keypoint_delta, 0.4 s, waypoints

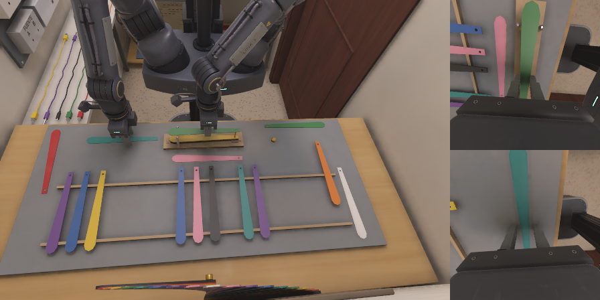R -270 704 470, 0 100 0, -8 0 100, 35. L -9 650 474, 0 100 0, -8 0 100, 20. Base. Camera 1552, 6 85 52, 100 -7 0

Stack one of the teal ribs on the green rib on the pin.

R501504500497500500499500500 L501526500498500494498500506 B500500500
